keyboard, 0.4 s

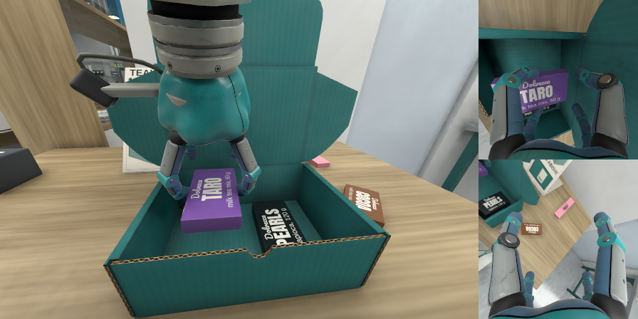R 319 -113 170, -22 73 64, 96 5 27, 126, tips 0 -73 123, 72 0 123, 0 72 123, -72 0 123. L -35 99 192, -5 92 39, -78 -29 56, 75, tips 0 43 123, 46 0 123, 0 -46 123, -43 0 123. Base. Head -4 24. Camera 211, 0 41 91, 100 0 0

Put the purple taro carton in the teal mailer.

L> f60 w1 x15 index -1 0 -1 middle 0 2 -1
